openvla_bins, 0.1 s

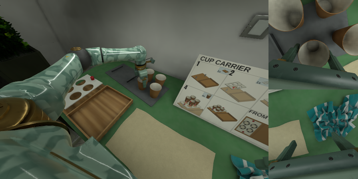R 391 226 216, 0 70 72, 83 41 -39, 110. L 59 -55 639, 15 66 73, 23 70 -68, 82. Base. Head 34 46. Camera 488, 0 -70 -72

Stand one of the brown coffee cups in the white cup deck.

128 128 128 128 128 128 255 128 128 128 128 128 128 184 128 128 128 128 128
